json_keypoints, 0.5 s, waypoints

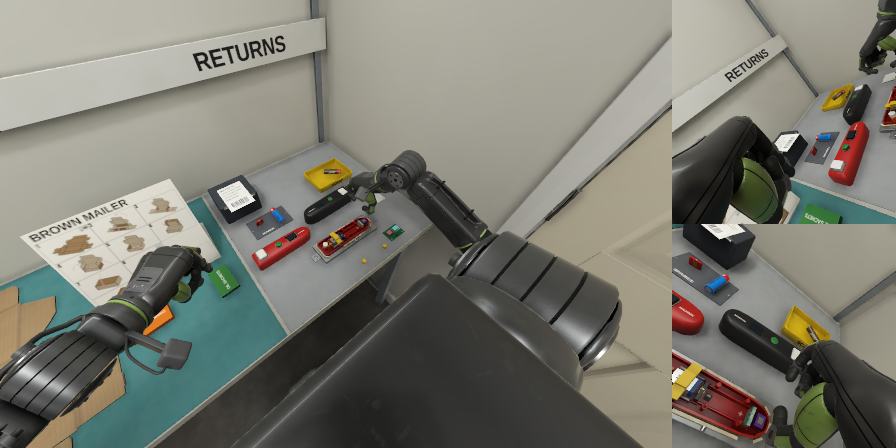R 407 -396 83, 2 0 -100, 100 -3 2, 18, tips 16 24 106, 17 70 108, 6 44 74, -10 40 66, -22 39 60. L 405 15 180, 33 -35 -88, -63 61 -48, 0, tips 21 -44 80, 17 -47 124, 6 -44 74, -10 -40 66, -22 -38 60. Base. Head -39 52. Camera 80 -48 594, 49 -39 -78, -62 -78 0
{"right": {"points": [404.7, -396.4, 202.9, 388.1, -395.6, 82.5, 426.2, -396.7, 83.3], "thumb": [16.4, 23.7, 106.3], "index": [16.9, 70.2, 107.6], "middle": [6.4, 43.5, 74.1], "ring": [-10.1, 39.9, 65.8], "little": [-21.5, 39.3, 59.6]}, "left": {"points": [364.9, 56.1, 285.6, 398.8, 20.7, 175.6, 411.4, 8.5, 185.3], "thumb": [21.0, -43.8, 80.4], "index": [17.3, -47.4, 124.4], "middle": [6.1, -43.5, 74.1], "ring": [-10.1, -40.2, 66.1], "little": [-22.1, -38.5, 59.9]}, "base": [0.0, 0.0, 0.000], "head": [-0.673, 0.900]}

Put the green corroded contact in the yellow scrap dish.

{"right": {"points": [389.5, -392.2, 166.9, 371.8, -390.5, 46.7, 409.9, -391.2, 47.1], "thumb": [16.4, 23.3, 107.2], "index": [17.1, 70.5, 107.6], "middle": [6.4, 43.5, 73.7], "ring": [-10.1, 39.9, 65.4], "little": [-20.8, 39.3, 59.1]}, "left": {"points": [365.2, 56.5, 285.4, 399.1, 21.1, 175.4, 411.7, 8.9, 185.1], "thumb": [21.2, -44.3, 80.5], "index": [17.0, -48.1, 124.9], "middle": [6.0, -43.3, 74.3], "ring": [-10.1, -40.3, 66.0], "little": [-22.3, -39.0, 60.7]}, "base": [0.1, 0.0, 0.001], "head": [-0.667, 0.899]}
